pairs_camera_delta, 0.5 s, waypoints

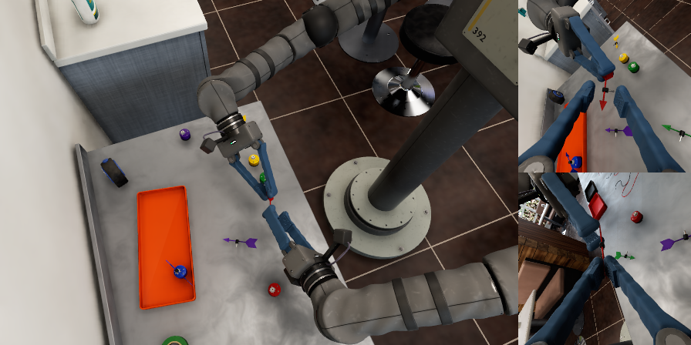R 22 47 796, 48 87 4, -74 38 56, 0. L 39 97 754, -40 -56 73, 66 38 65, 30. Camera 884, 1 -43 -90

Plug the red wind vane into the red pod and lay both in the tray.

R: position x=+10 y=+54 z=-4 rotation rx=+6.1 ry=-4.9 rz=+15.0 | L: position x=+20 y=+10 z=-26 rotation rx=+0.3 ry=+0.0 rz=-0.6
